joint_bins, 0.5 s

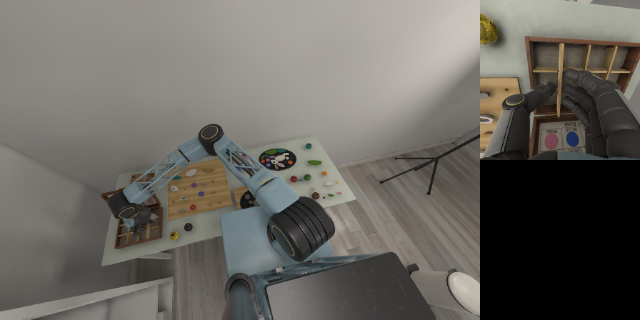R joints -20 99 80 100 -103 76 31, 298 652 62, -1 12 -99, -3 99 12, 12, tips 0 -19 176, 30 17 178, 0 16 178, -30 16 178. Torso joints 710. Base. Head -12 57. Camera 9 189 988, 53 -11 -84, -20 -98 0

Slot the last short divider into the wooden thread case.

122 123 130 120 147 148 123 19 128 128 128 128 128 128 128 128 128 128 128 128 128 128 128 128 128 128
